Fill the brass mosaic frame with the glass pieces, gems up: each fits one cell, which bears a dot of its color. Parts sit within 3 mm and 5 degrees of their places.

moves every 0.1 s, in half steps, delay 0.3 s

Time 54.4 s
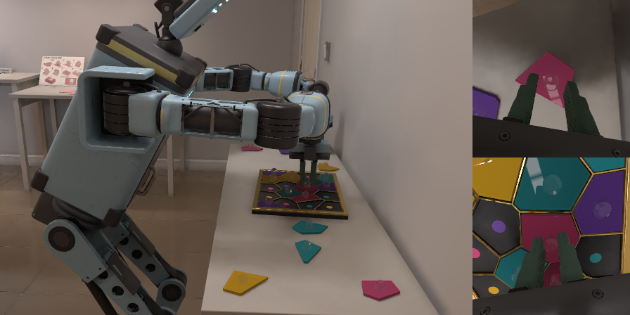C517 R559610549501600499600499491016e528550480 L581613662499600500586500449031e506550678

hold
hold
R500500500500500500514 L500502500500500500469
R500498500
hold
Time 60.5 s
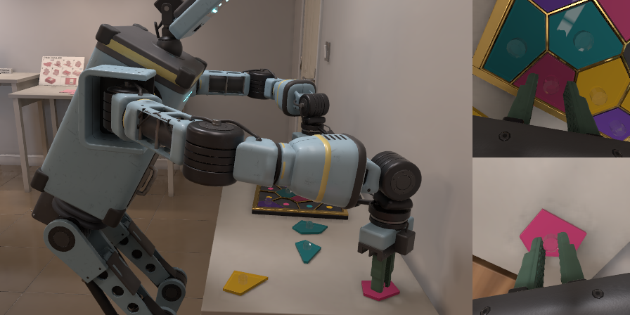C517 R574614427500600500572500570017e497550427 L563611579500600500403500475031e526551647

R467452593500472502500 L491460556500532500500e479472548
R462472611500466502500 L493472570500538500500
R460488615500464502500 L493486576500540500500
R458500617502462502500e508496506 L491496578500540500500
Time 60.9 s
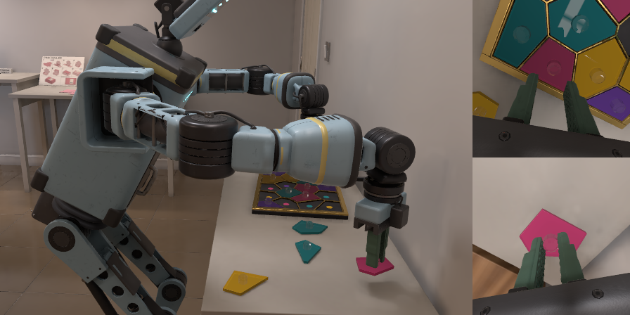C517 R572605433501600500567500574017e495547425 L563605582500600500402500481031e525547651

R458502617502462502500e514494510 L491498576502540500500
R458500619502464502500e522496516 L491500576502540502500
R458502619500464502500e534500527 L491502578500540502500
R460498617500464500500e538496533 L491500578500540500500
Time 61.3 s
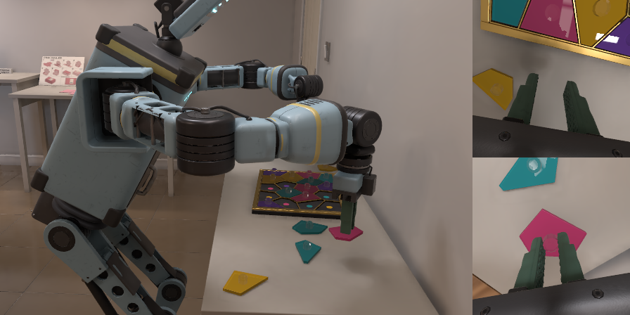C517 R563600459500600499544500590017e495545425 L561600599500600500401501513031e518544664

R460500615500464500500 L491500578500540500500
R460500615502464500500 L491498578500542500500
R458502615502464502500 L491502578500542502500
R460500615502464502500 L491500578502540500500
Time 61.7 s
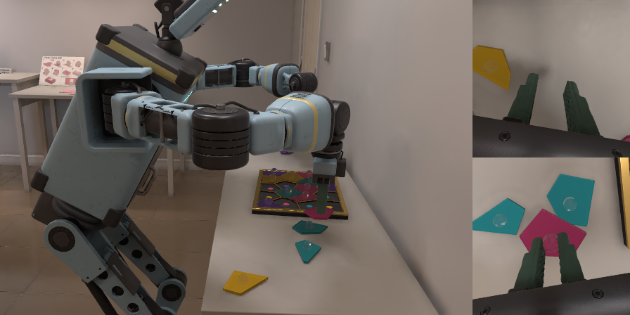C517 R555600485500600499518501598017e501544430 L559600616500600500409500542031e509545675

R460500615500464500500e553496569 L491500578502540500500
R460500615500462500500e553494579 L491500578500540500500
R460498615500462500500e551496589 L491500576500540500500
R462498615502464500500e545498593 L491502576500540500500
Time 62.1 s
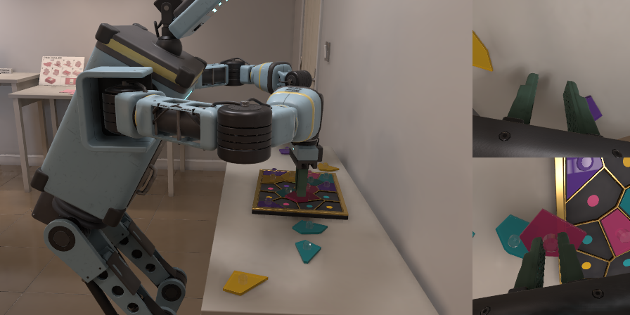C517 R548600507500600500494500600017e512545441 L558600631500600500423500564031e499545684

R462504611502466500500 L491510574500540502500
R469516594502466500500 L493520560500540500500
R475526570500468500500 L495526542502536500500
R485528540500476500500 L498524522502528500500
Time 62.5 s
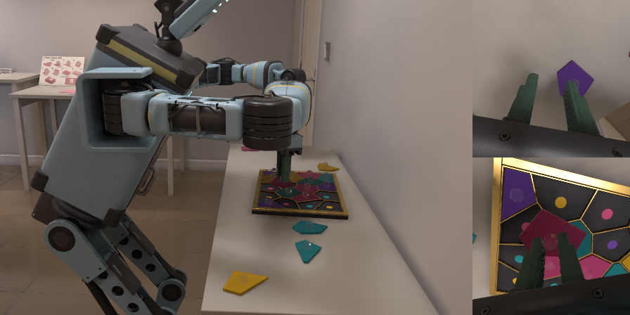C517 R538600535500600500464500593017e522544460 L555600649500600500449500586031e490546691

R494526518500484500500 L500518508500518500500
R500516504 L500510502
L500504500
hold
